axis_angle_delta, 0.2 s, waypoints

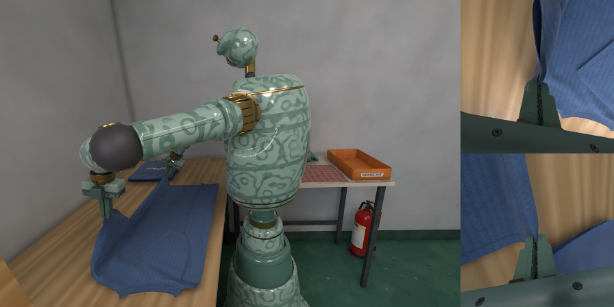R 559 -162 877, 49 11 -86, 84 19 51, 4. L 468 345 969, 13 3 -99, -97 -22 -14, 3. Base. Camera -94 834 1357, 25 -92 -31, -97 -25 -4

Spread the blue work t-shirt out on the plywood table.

right position: 1.7 0.4 0.0; rotation: 0.26 -0.87 -0.41 0.1; gripper: 0.6
left position: 0.0 0.0 0.0; gripper: 0.5
base: -1.4 -0.3 0.0
